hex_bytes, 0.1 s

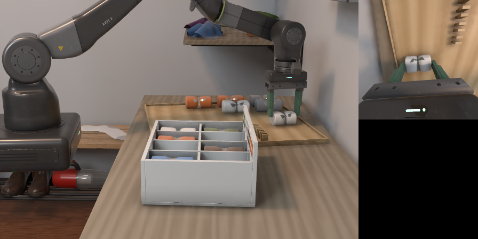R 304 372 1361, 0 100 0, -98 0 -17, 70. Base. Camera 419, 0 28 96, 100 0 0

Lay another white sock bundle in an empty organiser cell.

800800800800800800774800800800
